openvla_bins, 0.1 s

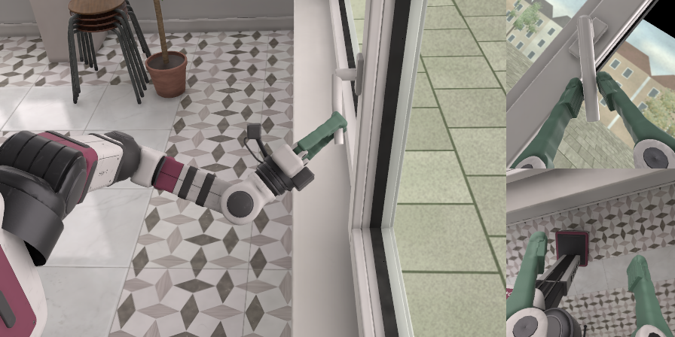R -210 300 209, 34 75 57, -50 66 -56, 100. L 140 -73 925, 77 -64 3, -13 -21 -97, 16. Camera 1741, -5 -77 -63

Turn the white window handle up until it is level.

128 128 128 128 128 128 255 128 126 123 114 128 129 2
